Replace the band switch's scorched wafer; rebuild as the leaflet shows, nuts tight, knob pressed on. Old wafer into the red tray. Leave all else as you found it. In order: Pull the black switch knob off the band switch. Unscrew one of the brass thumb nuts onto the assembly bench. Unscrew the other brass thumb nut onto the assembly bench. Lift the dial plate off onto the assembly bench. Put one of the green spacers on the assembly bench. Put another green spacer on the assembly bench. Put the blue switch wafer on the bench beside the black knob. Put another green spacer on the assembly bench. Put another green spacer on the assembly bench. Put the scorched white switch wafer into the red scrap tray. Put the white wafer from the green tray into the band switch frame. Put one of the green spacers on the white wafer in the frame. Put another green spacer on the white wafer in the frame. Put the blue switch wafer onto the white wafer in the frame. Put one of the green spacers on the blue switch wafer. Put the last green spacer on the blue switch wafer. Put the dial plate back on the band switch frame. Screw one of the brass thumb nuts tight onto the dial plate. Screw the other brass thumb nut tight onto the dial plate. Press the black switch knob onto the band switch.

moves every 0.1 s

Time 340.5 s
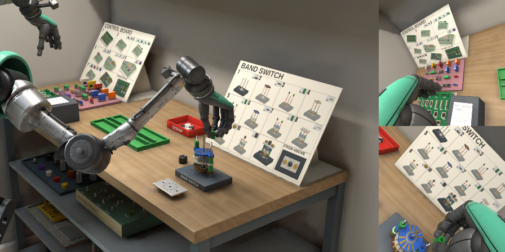C519 R516627600500600499568500573004t516539624i521558625m504557625r487552621l472553609e438628563 L380594714500600501468501405096t515512623i521394624m504394625r487393622l472396602e289567698

hold
R500503500
hold
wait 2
R499501499
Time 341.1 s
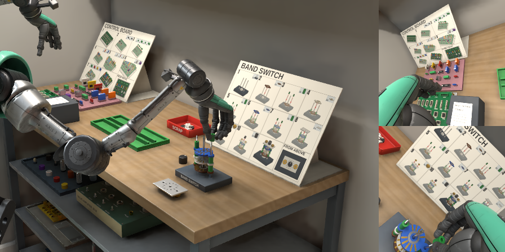C519 R516628600499600500567500574004t516539624i521558625m504557625r487552621l472553609e437629563 L380594714500600501468501405096t515512623i521394624m504394625r487393622l472396602e289567698

R499502498
R499502498
hold
R500501500
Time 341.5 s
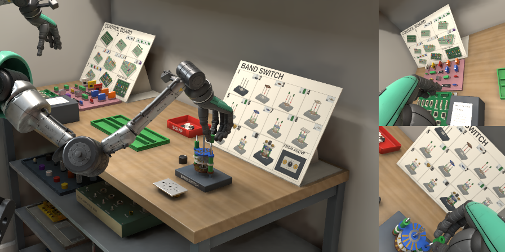C519 R516629600500600500568500574004t516539624i521558625m504557625r487552621l472553609e436630563 L380594714500600501468501405096t515512623i521394624m504394625r487393622l472396602e289567698

R500501500
hold
R500501500
Re498499496
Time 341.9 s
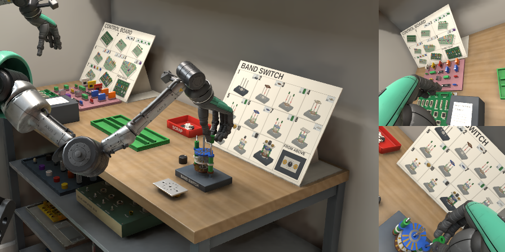C519 R516629600500600500568500574004t516539624i521558625m504557625r487552621l472553609e436630563 L380594714500600501468501405096t515512623i521394624m504394625r487393622l472396602e289567698

R500502500
R500499500e500501502
hold
R500499500
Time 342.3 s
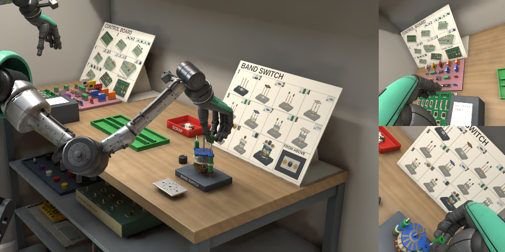C519 R516629600500600500568500574004t516539624i521558625m504557625r487552621l472553609e436630563 L380594714500600501468501405096t515512623i521394624m504394625r487393622l472396602e289567698

hold
Rt499507498
hold
R500500500500500499500
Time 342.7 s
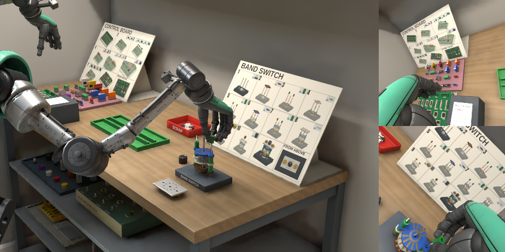C519 R516630600499600500568500574004t515538624i521558625m504557625r487552621l472553609e436630563 L380594714500600501468501405096t515512623i521394624m504394625r487393622l472396602e289567698

R500500499
R499501499
hold
R500501500
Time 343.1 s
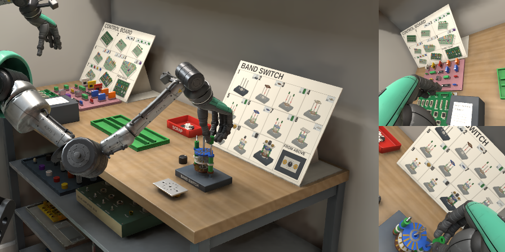C519 R516630600500600500568500574004t515538624i521558625m504557625r487552621l472553609e436630563 L380594714500600501468501405096t515512623i521394624m504394625r487393622l472396602e289567698

R501501500
R500501500
hold
R500501500
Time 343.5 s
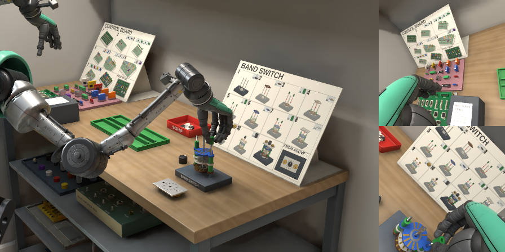C519 R516630600500600500568500574004t515538624i521558625m504557625r487552621l472553609e436631563 L380594714500600501468501405096t515512623i521394624m504394625r487393622l472396602e289567698

hold
R500501500
R500501499
hold
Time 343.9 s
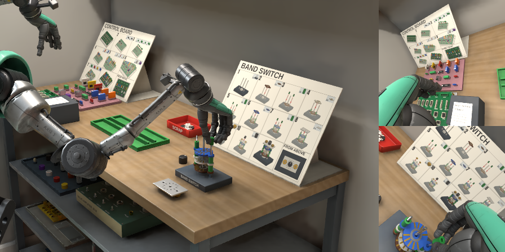C519 R516631600500600500567500574004t515538624i521558625m504557625r487552621l472553609e435631563 L380594714500600501468501405096t515512623i521394624m504394625r487393622l472396602e289567698

R500501500
R500501500
hold
hold
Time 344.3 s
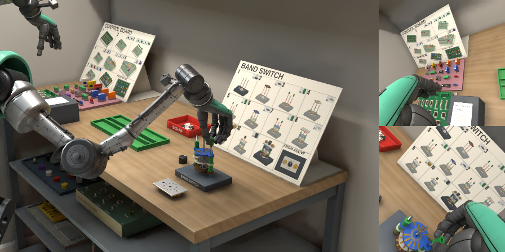C519 R516631600500600500567500574004t515538624i521558625m504557625r487552621l472553609e435631563 L380594714500600501468501405096t515512623i521394624m504394625r487393622l472396602e289567698

hold
R500504500
R500509500
R500514500
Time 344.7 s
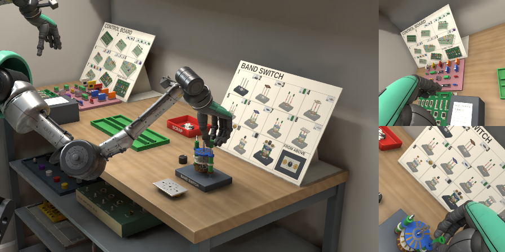C519 R516634600500600500567500574004t515538624i521558625m504556625r487552621l472553609e435632563 L380594714500600501468501405096t515512623i521394624m504394625r487393622l472396602e289567698

R500516500t501508498
R500513500
R500509499
R501504500
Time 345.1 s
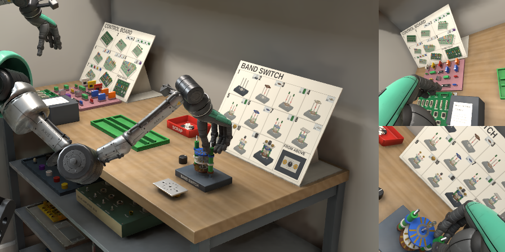C519 R516639600500600500567500574004t516538625i521558625m504556625r487552621l472553609e433634563 L380594714500600501468501405096t515512623i521394624m504394625r487393622l472396602e289567698

hold
R500500500
Rt500509497i499495498m500497499
Rt500506498i499497499m500498499
Rt500502500i500499500m500499500
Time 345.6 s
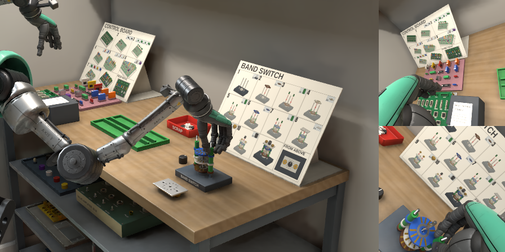C519 R516639600500600500567500574004t516538625i521558625m504556625r487552621l472553609e433635563 L380594714500600501468501405096t515512623i521394624m504394625r487393622l472396602e289567698

Rt500499500i500501500m500501500r500501500l500501500
Rt500499500m500502500r500502500l500502500
Rt500498500i500502500m500502500r500503500l500503500
Rt500498500i500503500m500503500r500503500l500503500
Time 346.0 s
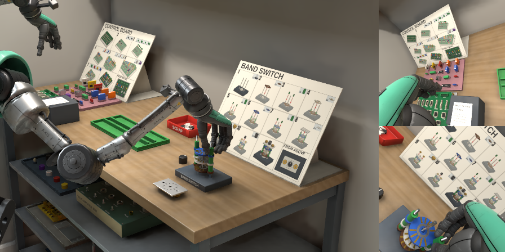C519 R516639600500600500567500574007t516536625i521559625m504558625r487554621l472555609e433635563 L380594714500600501468501405096t515512623i521394624m504394625r487393622l472396602e289567698

Rt500494500i500505500m500504500r500506500l500506500
Rt500496499r500507500l501507500
Rt499497499i500501500r500506500l500507500
Ri500498500
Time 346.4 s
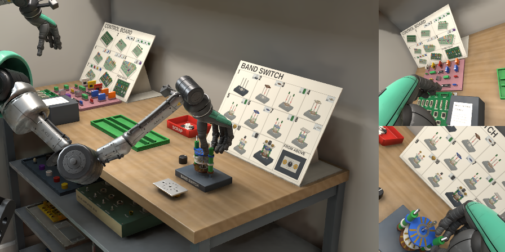C519 R516639600500600500568500574016t516532624i521564625m504561625r487561621l473562609e433635563 L380594714500600501468501405096t515512623i521394624m504394625r487393622l472396602e289567698

R500498500t499497500i500501500m500503500r500504500l500505500
R500492500
R500483500
R500475500
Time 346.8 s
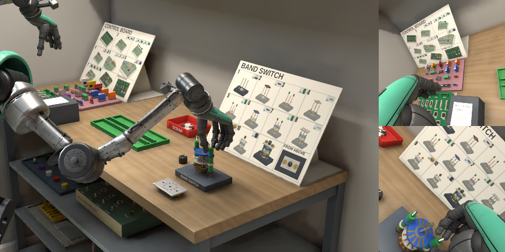C519 R516637600500600500567500574020t515529624i521564625m504564625r487564621l473567609e434633563 L380594714500600501468501405096t515512623i521394624m504394625r487393622l472396602e289567698

R499472500
R500475500
R500482500
R500491500
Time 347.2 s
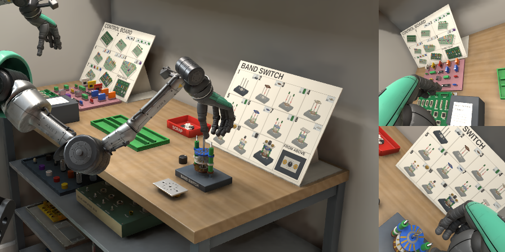C519 R516626600500600500567500574020t515529624i521565625m504564625r487565621l473567609e437628564 L380594714500600501468501405096t515512623i521394624m504394625r487393622l472396602e289567698

hold
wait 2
Rt500496501i500506502m500503501
Rt500483502i501520503m501513502r501489493l501495498
Rt500469501i502533501m501528502r502478476l505479487
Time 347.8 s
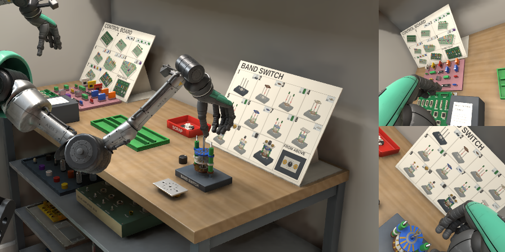C519 R516625600500600500568500574031t515524625i521572627m504568626r487563620l473566609e438628564 L380594714500600501468501405096t515512623i521394624m504394625r487393622l472396602e289567698

Rt500465498i502533497m502534500r503475455l507470468
Rt500474497i502522496m502529498r502487455l505479458
Rt500486497r501496473l501493467
Rr500502489
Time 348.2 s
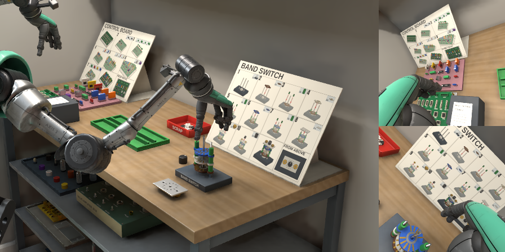C519 R516625600500600500568500574096t515489623i524605625m506604626r490539571l479538567e438628564 L380594714500600501468501405096t515512623i521394624m504394625r487393622l472396602e289567698

Rr500501496l500500496
R498499499t500503501i500495501m500498500l500500496
R492500496500502500500t500509501i500490501m500492500r500500498
R483502492500503500500t500511501i500486501m500489500
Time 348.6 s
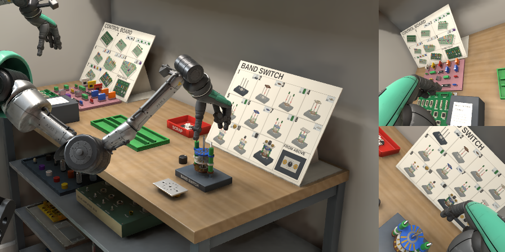C519 R514625599500600500568500573095t515491624i524600626m506603626r490540567l478539561e437629563 L380594714500600501468501405096t515512623i521394624m504394625r487393622l472396602e289567698

R471503487499504500500t500512501i500488500m500489500
R461505483499506500500t500511500i500491500m500489500e473521483
R455509480500507500500t500504500i500496500m500495500e462519471
R455515480500508500500t500503500i500498500m500495500e454514464
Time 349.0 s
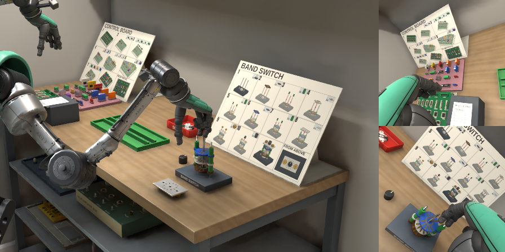C519 R500628593501600499574499567069t515505625i524587626m506590626r490540566l478539560e426637556 L380594714500600501468501405096t515512623i521394624m504394625r487393622l472396602e289567698

R463523483500506501500t500501500m500499500e454512470
R474531488500505501500t500506500i500497500m500497500r500500498l501500498e460514483
R486537494501503501500t500503500i500499500r500501500l501500500
R495538498500502501500t500503500i500498500m500497500l501500500
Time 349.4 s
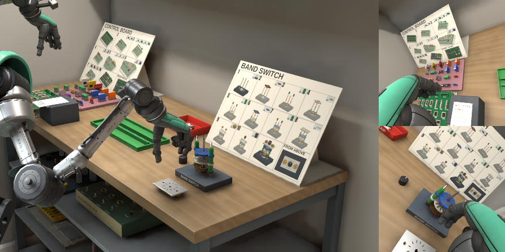C519 R488640587501600500579499561063t515508625i524585626m506587626r490540565l479539559e409643548 L380594714500600501468501405096t515512623i521394624m504394625r487393622l472396602e289567698

R499530499t500499500i500501500m500499500r500500501l500500501
R500521499500501500500
R500511500
hold
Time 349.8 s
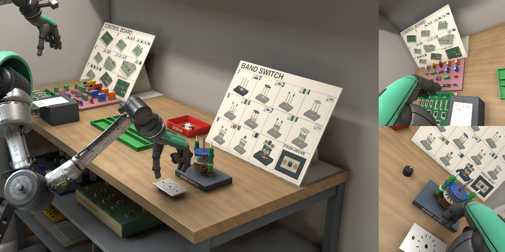C519 R488650587501600500580500560064t515508625i524586626m506586626r490540566l479539560e403647549 L380594714500600501468501405096t515512623i521394624m504394625r487393622l472396602e289567698

hold
hold
R500506500
R500514501
R500521501
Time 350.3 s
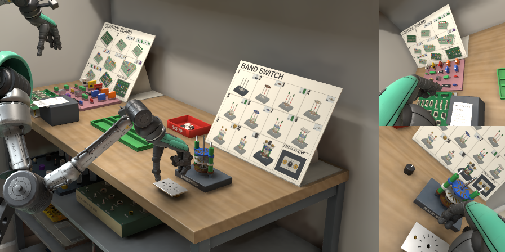C519 R488652587501600499580500560064t515507625i524586626m506586626r490540566l479539560e402648549 L380594714500600501468501405096t515512623i521394624m504394625r487393622l472396602e289567698

R500523500
R499521500
R499516500
R500508500
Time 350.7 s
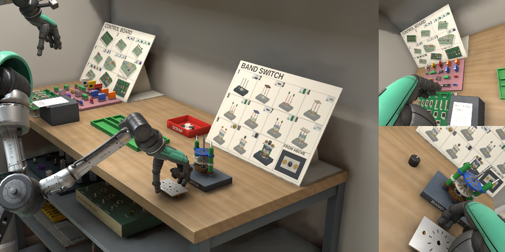C519 R488661588501600499580500560064t515507625i524586626m506586626r490540566l479539560e398650551 L380594714500600501468501405096t515512623i521394624m504394625r487393622l472396602e289567698

hold
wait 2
R500500500
R500502500
R500504500
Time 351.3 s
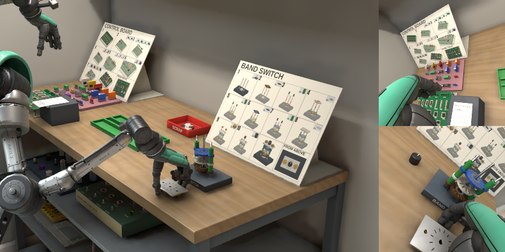C519 R488662588501600499580500560064t515507625i524586626m506586626r490540566l479539560e398650551 L380594714500600501468501405096t515512623i521394624m504394625r487393622l472396602e289567698

R500504500
R500504500
R500500500
hold
R500500499m501501500
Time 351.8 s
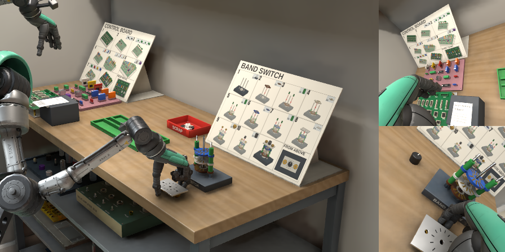C519 R488663588501600499580500560064t515507625i524586626m506586625r490540566l479539560e398651551 L380594714500600501468501405096t515512623i521394624m504394625r487393622l472396602e289567698

hold
hold
hold
R499496500501501501500
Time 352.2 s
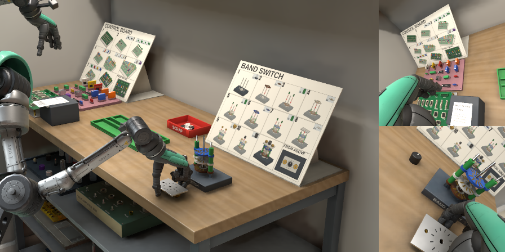C519 R488663587501600499580500560064t515507625i524586626m507587625r490540566l479539560e397651551 L380594714500600501468501405096t515512623i521394624m504394625r487393622l472396602e289567698

R499493501t500502500i500498500m500497500
R499493501t500507500i500492500m500491500
Rt500511500i500489500m500488500
Rt500511500i500490500m500493500
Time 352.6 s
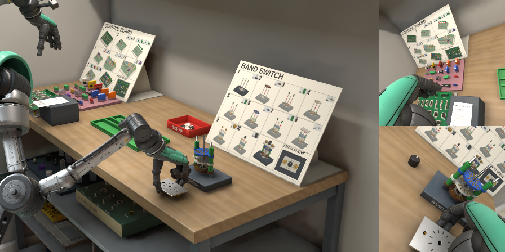C519 R488661588500600500580500560051t515513625i524579626m507579626r490540566l479539560e398650551 L380594714500600501468501405096t515512623i521394624m504394625r487393622l472396602e289567698

Rt501504500i500500499m499499500r500500499l500500499
Rt501509499i499499500m499497499r500500497l500500497
Rt501514498i499496499m499495498l501500497
Rt501512498m500494498r500500497
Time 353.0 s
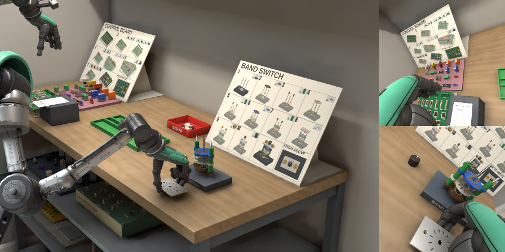C519 R488661588500600500580500560050t515515625i523580626m506579625r490540564l479539558e398650551 L380594714500600501468501405096t515512623i521394624m504394625r487393622l472396602e289567698

Rt500514498i500490499m500490498r500500497l501501497
hold
Rr500500497
Rt500515498i499493499m500492498r500500497l500500498
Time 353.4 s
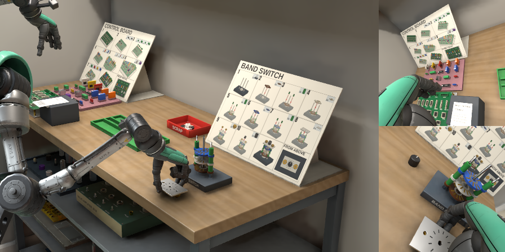C519 R488661588500600500580500560049t515514624i524578625m506578625r490540560l479540555e398650551 L380594714500600501468501405096t515512623i521394624m504394625r487393622l472396602e289567698

hold
R500498500
R500490500r500501498l500501498
R500480500
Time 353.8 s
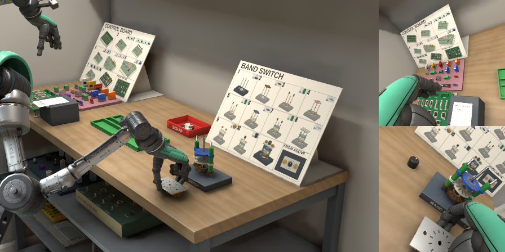C519 R488658588500600500580500559049t515514624i524578625m506578625r491540558l479541552e399650550 L380594714500600501468501405096t515512623i521394624m504394625r487393622l472396602e289567698

R500470500
R501461500r499501499l500501499
R502452501
R505448503
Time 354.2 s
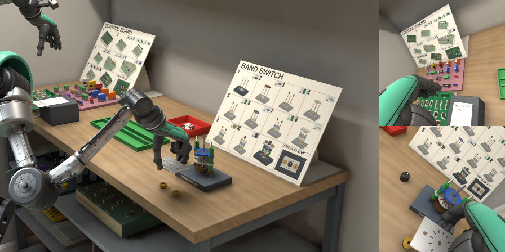C519 R488644588500600501580500559049t515514624i524578625m506578625r490541557l478542551e407645549 L380594714500600501468501405096t515512623i521394624m504394625r487393622l472396602e289567698

R515452512500499501500r500502499
R528462522
R538476531
R541488534
